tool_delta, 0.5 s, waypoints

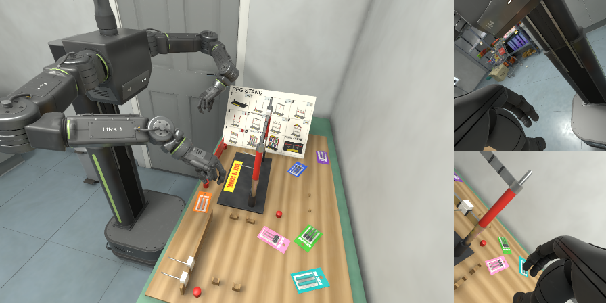R -26 467 478, 23 97 -11, 96 -24 -14, 30, tips 12 18 105, 20 60 105, 5 61 105, -9 34 55, -18 33 50. L -82 494 964, -8 100 -5, 87 9 49, 21, tips 12 -23 105, 20 -57 106, 5 -57 105, -8 -34 55, -18 -33 50. Base. Camera 706, 2 60 80, 100 -4 0

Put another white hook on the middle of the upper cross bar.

R357440616524508511499t500500500i500500500m500500500r500500500l500500499 L500500500500500500499t500500500i500500500m500501500r500500500l500500500 B500500500
